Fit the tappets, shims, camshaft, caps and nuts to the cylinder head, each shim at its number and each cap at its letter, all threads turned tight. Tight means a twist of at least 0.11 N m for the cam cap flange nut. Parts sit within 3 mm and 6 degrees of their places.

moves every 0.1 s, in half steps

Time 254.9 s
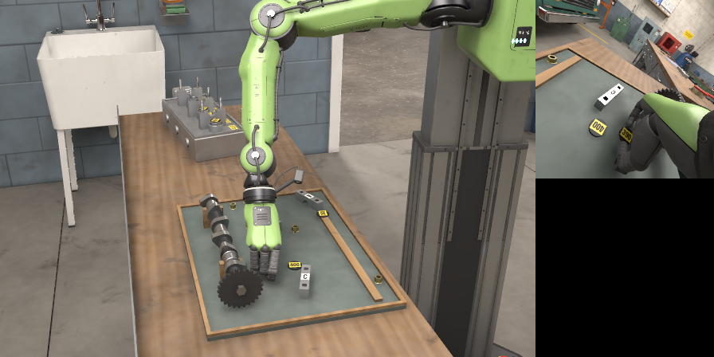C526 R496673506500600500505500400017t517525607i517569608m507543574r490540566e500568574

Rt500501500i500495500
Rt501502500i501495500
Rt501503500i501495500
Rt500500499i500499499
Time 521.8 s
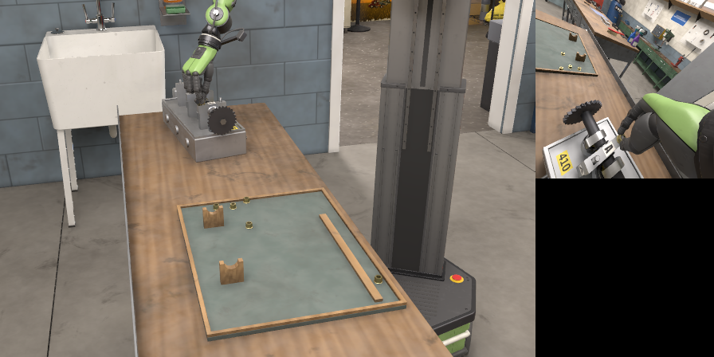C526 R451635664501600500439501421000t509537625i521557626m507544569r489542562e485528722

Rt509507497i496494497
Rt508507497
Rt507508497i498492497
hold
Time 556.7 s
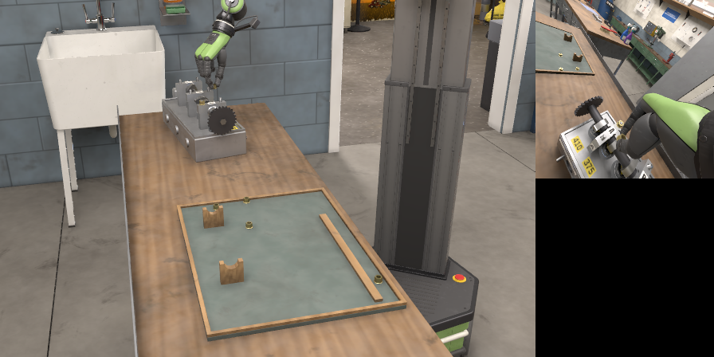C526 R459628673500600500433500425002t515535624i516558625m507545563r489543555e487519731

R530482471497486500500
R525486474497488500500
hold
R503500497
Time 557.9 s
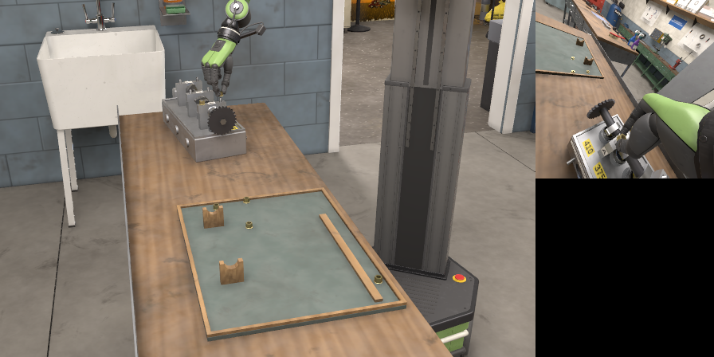C526 R464632669499600498439498421002t515535624i516558625m507545563r489543555e487525731

hold
hold
hold
hold
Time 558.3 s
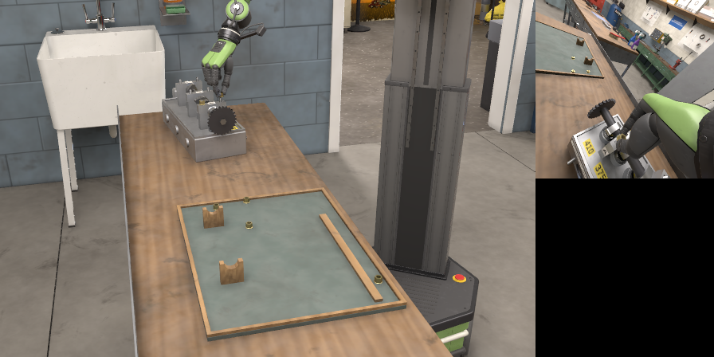C526 R464632669499600498439498421002t515535624i516558625m507545563r489543555e487525731

hold
R499500502502498501500
hold
R500500500500500500500
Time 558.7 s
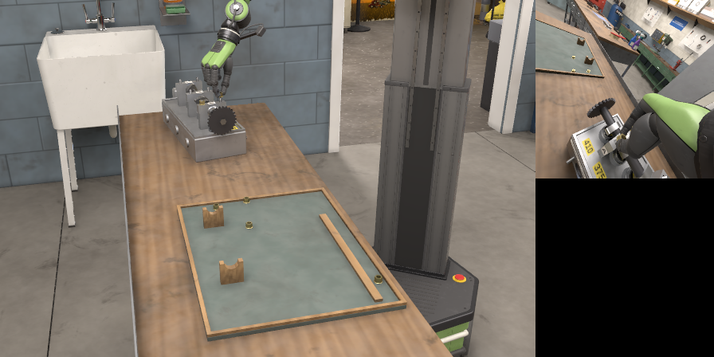C526 R463632669499600499440498420002t515535624i516558625m507545563r489543555e487525731

hold
hold
R500502500
R500510500e500512503
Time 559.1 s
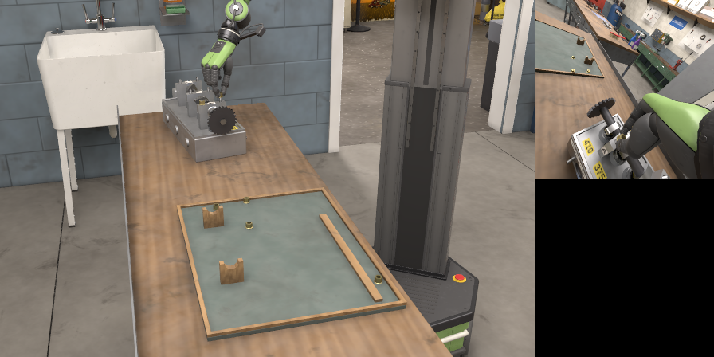C526 R463633669499600499440498420002t515535624i516558625m507545563r489543555e487525731

R501516498e500520503
R501514498e500516500
hold
Rt502510497
hold
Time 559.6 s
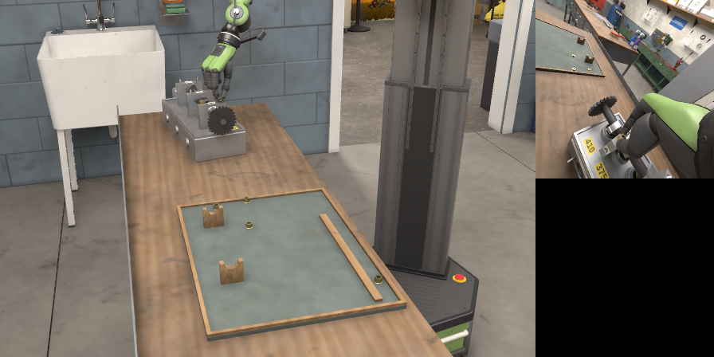C526 R463635669499600499440498420002t516535624i516558625m507545563r489543555e487528731

hold
Rt501506498i501494498m500500501r500500501
Rt500498500i500502500m500500502
Rt499495500i500505500m500500503r500499502
Rt496496500i503504500r500499502
Rt492499500i507501500m500500502r500499503
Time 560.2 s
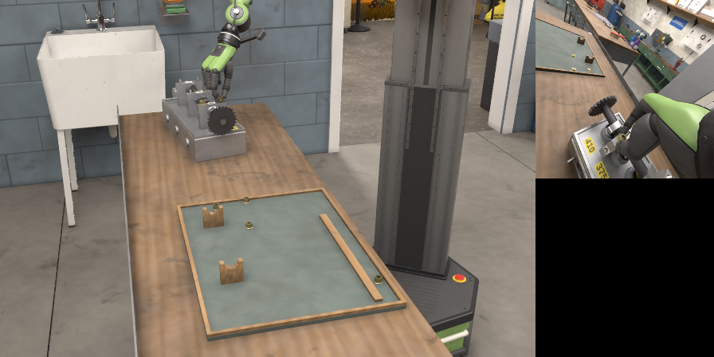C526 R463635669499600499440498420008t514531624i517561625m507545565r489542557e487528731

Rt489504500i510497500m500500502
Rt491506500i509495500
Rt497507500i504494500r500500501
Rt503508500i498492499m500500501r500500501
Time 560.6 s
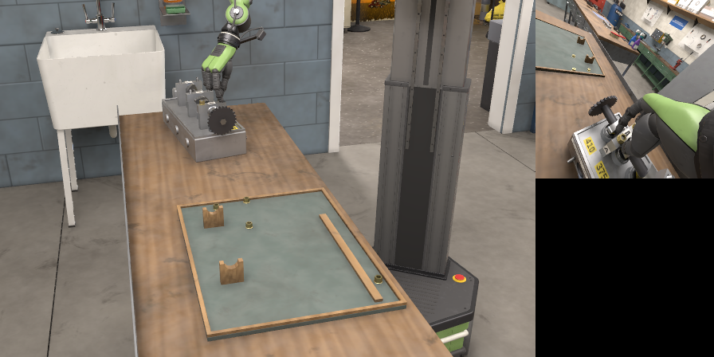C526 R463635669499600499440498420001t504535624i527557625m507545567r489542559e487528731

Rt507509499i495490498
Rt508506499i495493498m500499501r500500501
hold
Rt508505499i497495498m500500501
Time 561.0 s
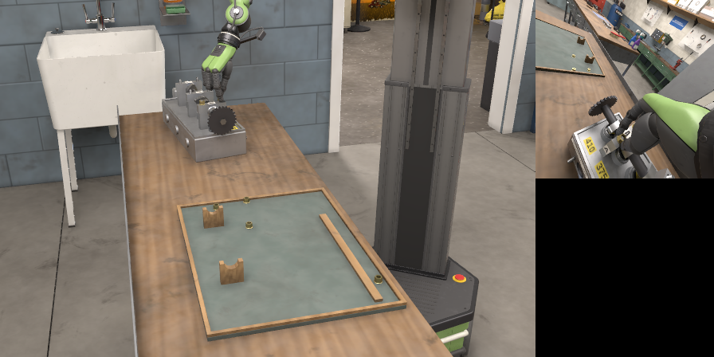C526 R463635669499600499440498420000t506538624i523554626m507545568r489542561e487528731

hold
Rt509506498i497495497
Ri496495497
Rt509507497i496494497r500500501
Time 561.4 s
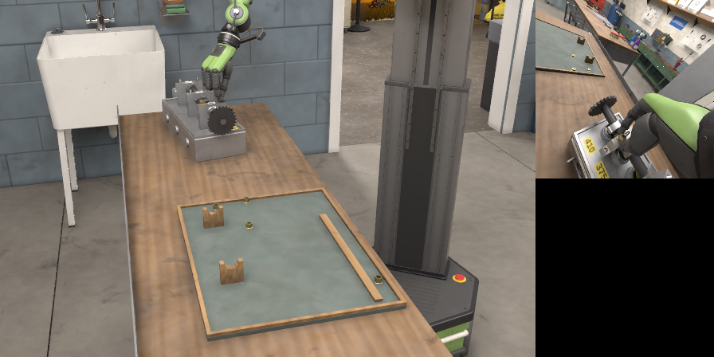C526 R463635669499600499440498420000t510536624i521556626m507545569r489542561e487528731

Rt508507497i496493497
Rt507508497
Rt504500500i498500500
Rt503498500i500503500
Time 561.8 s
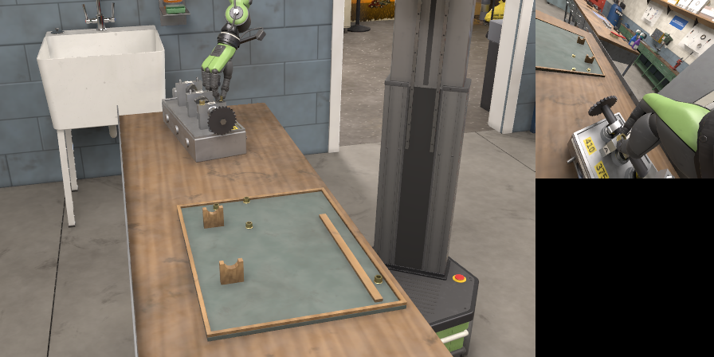C526 R463635669499600499440498420002t514534624i516558625m507545569r489542562e487528731

Rt502496500i499504500
Rt499497500i501503500
Rt494498500i506501500
Rt489502500i510498500
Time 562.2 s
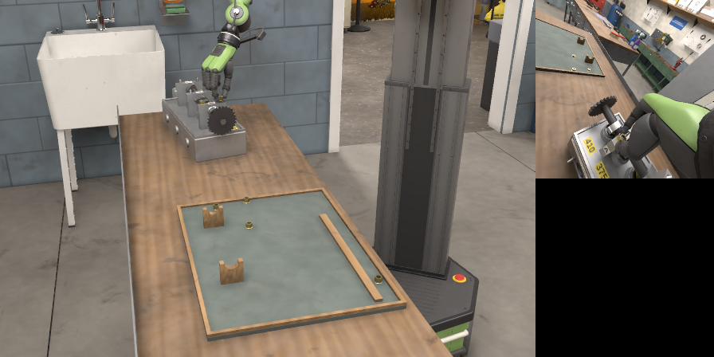C526 R463635669499600499440498420008t514531624i517562626m507545569r489542562e487528731

Rt489505500i511495500
Rt493507499i506494499
Rt500508499i500493499
Rt506509499i496491498
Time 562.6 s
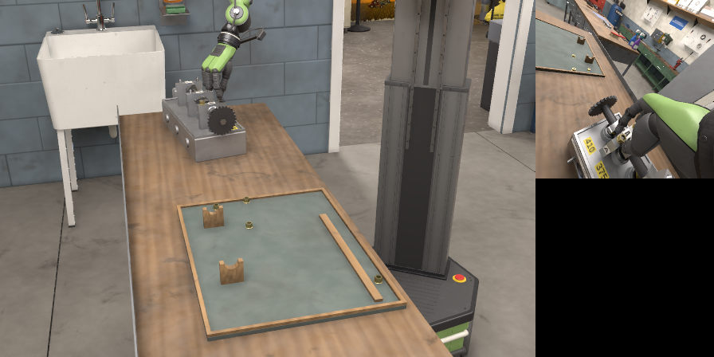C526 R463635669499600499440498420000t504536624i527556625m507545569r489542562e487528731

Rt507509499i495491498
Rt508505500i497495499
Ri497496498
R500500500t508505499i497496498
